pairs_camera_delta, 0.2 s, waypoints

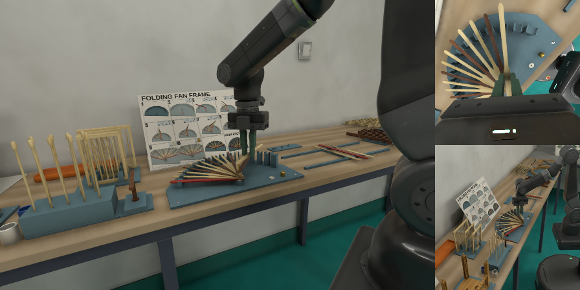R 94 20 615, 6 96 27, 86 9 -50, 13. Base. Camera 266, -6 -96 -27

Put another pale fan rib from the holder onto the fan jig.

position x=+1 y=+5 z=+1 grip=-4 | base forward=+0 left=-1 turn_left=+0.0
